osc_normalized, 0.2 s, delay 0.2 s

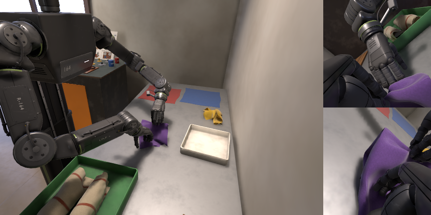R 378 17 833, 1 3 -100, 29 96 3, 46, tips 12 10 104, 18 68 105, 4 69 105, -11 69 102, -23 71 91. L 413 102 897, 2 -31 -95, -5 95 -31, 0, tips 12 -27 105, 17 -39 105, 5 -40 106, -11 -38 102, -23 -40 92. Base. Camera 627 -607 1383, -21 85 -48, 97 26 3

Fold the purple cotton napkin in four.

[-0.003, -0.002, -0.046, 0.000, 0.000, 0.000, -0.13, 0.000, 0.000, 0.000, 0.000, 0.000, 0.000, 0.000, 0.000, 0.000, 0.000, 0.000, 0.000, 0.000, 0.000, 0.000, 0.000, 0.000, 0.000, 0.000, 0.000, 0.000, 1.00, 0.000, 0.000, 0.000, 0.000, 0.000, 0.000, 0.000, 0.000, 0.000, 0.000, 0.000, 0.000, 0.000, 0.000, 0.000, 0.000, 0.000, 0.000]
